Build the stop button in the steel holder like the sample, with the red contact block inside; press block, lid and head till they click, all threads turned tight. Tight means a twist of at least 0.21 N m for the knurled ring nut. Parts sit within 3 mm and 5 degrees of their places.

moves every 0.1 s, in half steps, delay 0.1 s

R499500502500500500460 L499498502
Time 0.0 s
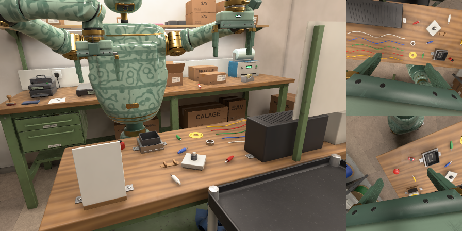C518 R436524431500600499598500521110e363466436 L548507434500600500402500480110e570475499

R504516502500514500460
R509540499500536500460
R514566497500564500466 L500500500
R519582495500590500500
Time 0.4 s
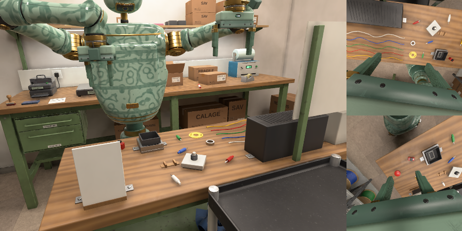C518 R437532431500600500600500495036e365471433 L548507434500600500402500480110e570475499

R519588495500604500500
R520590498500610500500
R520592498498612499500
R519592497498610499500
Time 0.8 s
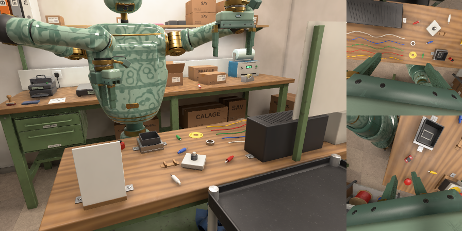C518 R442551429500600500566500425036e371485429 L548507434500600500402500480110e570475499

R519590497500610500500
R519588497498610499500
R514580497497594501500
R507562499497570501500
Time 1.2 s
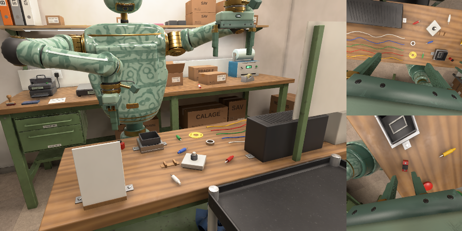C518 R446570429500600500495500400036e375501428 L548507434500600500402500480110e570475499

R504538502498540499500
R502516501501516498500
R500502500
R500498500500500500500
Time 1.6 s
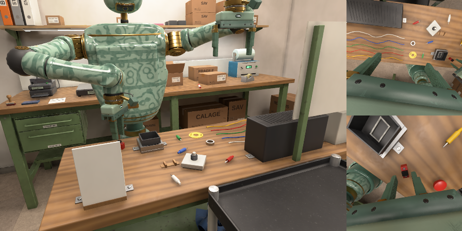C518 R446575428500600501477501403036e375506428 L548507434500600500402500480110e570475499

hold
R498516499
R496544498497500501500
R498550499e502536505
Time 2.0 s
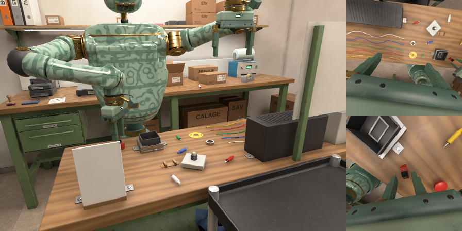C518 R446579428500600500477500403036e376508429 L548507434500600500402500480110e570475499

R500532500
R500514500
hold
hold
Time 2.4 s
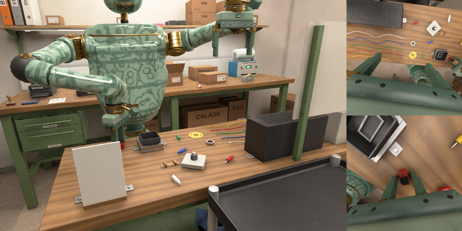C518 R446584428499600500477499403036e376512429 L548507434500600500402500480110e570475499

R500498500500500500464
hold
hold
hold
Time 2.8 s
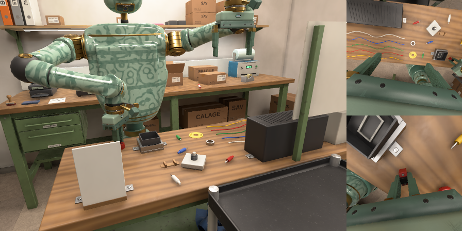C518 R446584428499600500477499403017e376511429 L548507434500600500402500480110e570475499

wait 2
R500468500500502500500
R502438501501508498500
R510426502501532498500
R523432503503554499500
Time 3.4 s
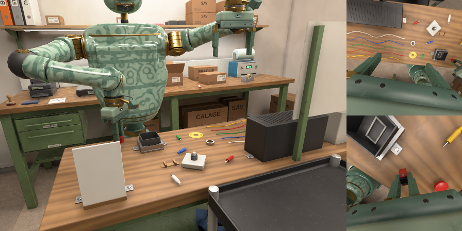C518 R447574428501600500467500406017e376506428 L548507434500600500402500480110e570475499

R550448504505568498500
R578468505508574497500
R596486510510574496500
R598496509511572494500
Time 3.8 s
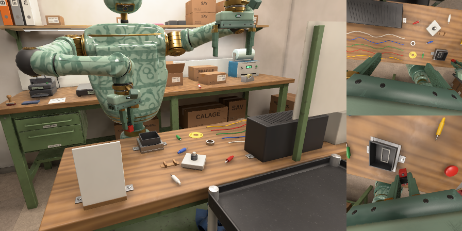C518 R462566429504600505424506435017e388508428 L548507434500600500402500480110e570475499

R579508507511562494500
R554514505510546496500
R527512503506526496500
hold
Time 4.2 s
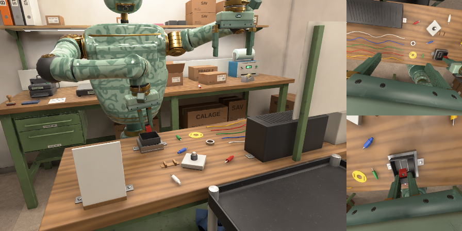C518 R474568430509599511407512466017e397513431 L548507434500600500402500480110e570475499

hold
R499500502500500500500
R501502503
R501516503
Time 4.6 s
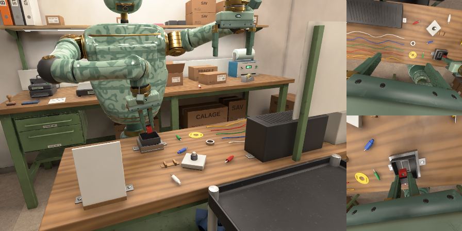C518 R475568430510599510406513467017e397514431 L548507434500600500402500480110e570475499

R501532503
R501544503
R500548500
R500538500
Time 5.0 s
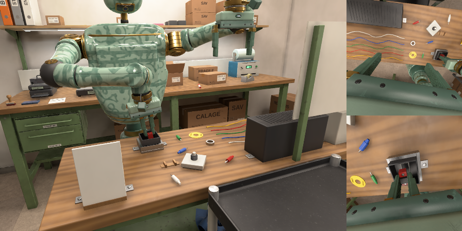C518 R475577430509599511406513467017e398518432 L548507434500600500402500480110e570475499

R498520499
R495508491
R492502484497500503500
R495504487486500512500
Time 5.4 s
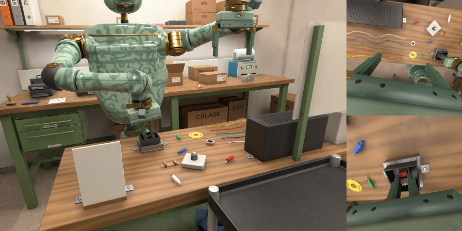C518 R474580429509599510406512467017e398520433 L548507434500600500402500480110e570475499

R500506496477500519500
R500506500481500514500
R501504503
R500504504
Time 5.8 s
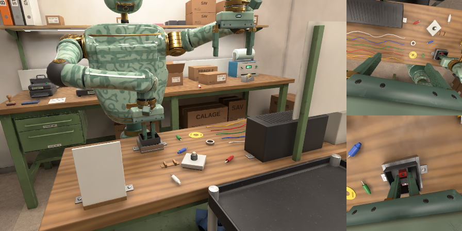C518 R475581429501600500406501467017e403517433 L548507434500600500402500480110e570475499

R500504504
hold
hold
hold
R499512502
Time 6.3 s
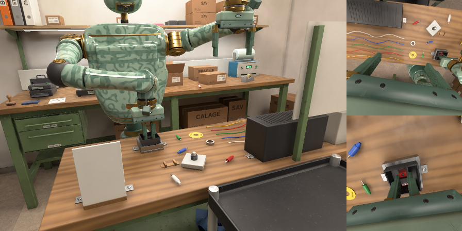C518 R475581430501600500406500466017e403517433 L548507434500600500402500480110e570475499

R499518502
R499520502
R499516502
R499510502
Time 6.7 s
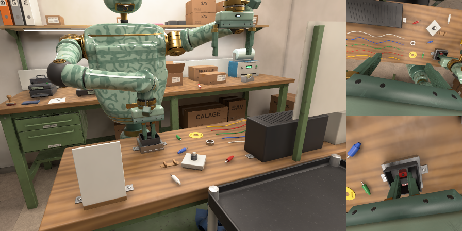C518 R475581429501600500406500467017e403517433 L548507434500600500402500480110e570475499

R499504502
R499502502
hold
hold
R501502503500500500513
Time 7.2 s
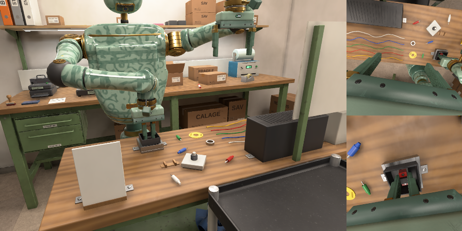C518 R475581429500600500406500466017e403517433 L548507434500600500402500480110e570475499

hold
R499502502
hold
hold
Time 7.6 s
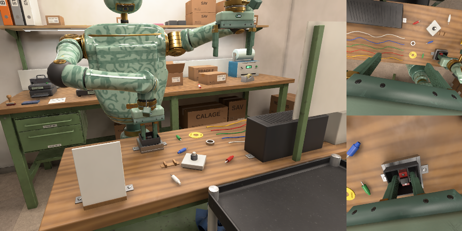C518 R475581430500600500406500466030e403517433 L548507434500600500402500480110e570475499

hold
R500470500e499490497 L486526486500494500478
R496444500 L471552471500484500500
R474440495 L459570459500474500500
R446450488 L455578453500464500500
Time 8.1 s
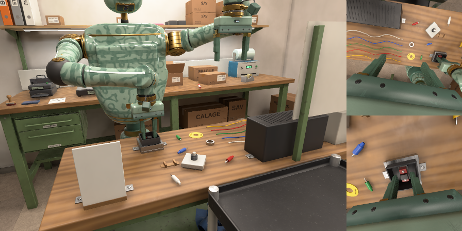C518 R474574430501600500406500466030e400513431 L544514430500600501404500472088e568478494

R423462483 L451584451498458499500
R406474480 L451584451498456499500
R397482481 L453584452497456501500
R396484480 L453584452497456501500
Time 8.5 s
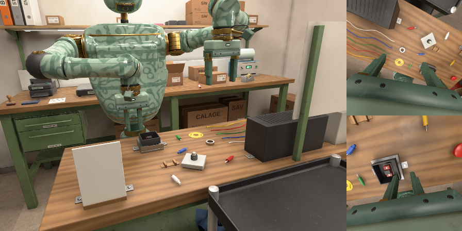C518 R457567426501600499406501466030e381508429 L534532419500600501417501445088e563485484

R396486478 L453584452498454499500
R396486478501500503500 L451582451498456499500
R396488480 L452584449498456499500
R396488480 L454584450497456501500
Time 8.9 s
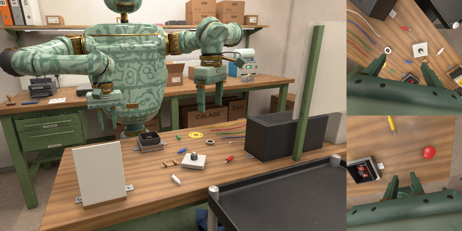C518 R435564421501600499406500466030e360505431 L524550409500600501439501421088e553492473

R396486478 L455586453497456501500
R400486480 L459584457498460499500
R416488484 L470574468496470498500
R437492489 L480558481496480498500
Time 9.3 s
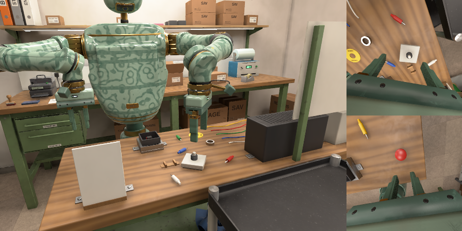C518 R414561417500600499406500466030e343501439 L515568399500600502465501406088e542501464

R467494495 L492532492
L499510497
hold
R500500500
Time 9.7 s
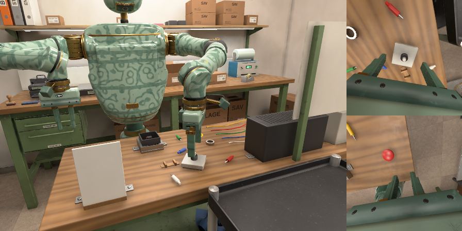C518 R408560415500600500406500466030e340501441 L514574398500600500471500404088e540503463

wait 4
L499498502
hold
hold
hold
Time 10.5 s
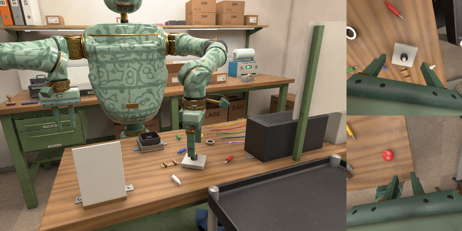C518 R407560415500600500406500466030e340501441 L513574398501600500471500404088e540503463

L499518502499500502500
L497536503
L497548503
L499548502
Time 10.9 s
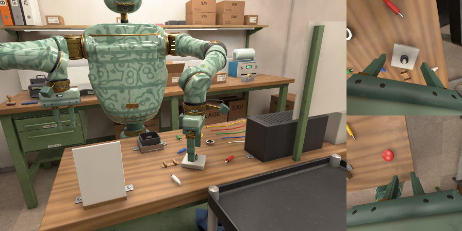C518 R408560415500600500406500466030e340501441 L513581398500600500471500404088e539507463

L500536500
L500518500
L499506502
hold
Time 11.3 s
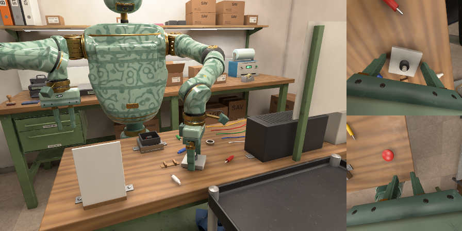C518 R408560415500600500406500466030e340501441 L513586398500600500471500404088e537510463

hold
hold
L500500500500500500460
L500500500500500500460
L499498502500500500460
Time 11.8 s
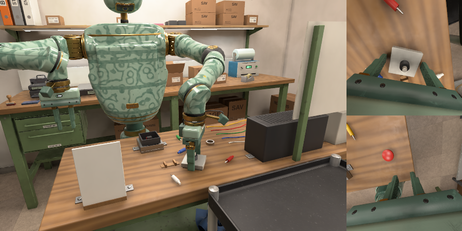C518 R408560415500600500406500466030e340501441 L513586398500600500471500404067e537510463

L499498502500500500490
L500498500500500500490
L500498500500500500490
hold
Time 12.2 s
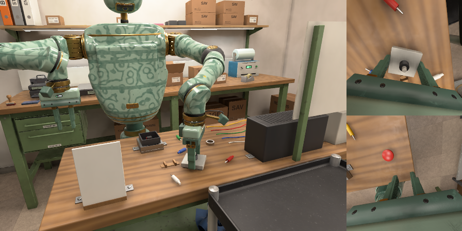C518 R408560415500600500406500466030e340501441 L513586398500600500471500404067e537510463

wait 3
L499468502
L492438508500504500500
L470428524500520500500
L447436545500538500500
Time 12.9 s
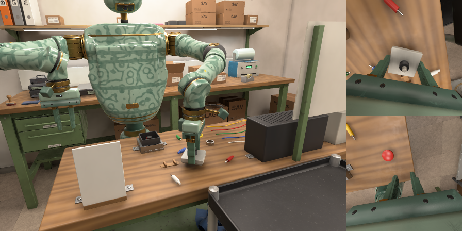C518 R408560415500600500406500466030e340501441 L512578399500600499468499405067e541505464

L428448559500550500500
L418460566499554502500
L412472569499558502500
L412480569497560501500
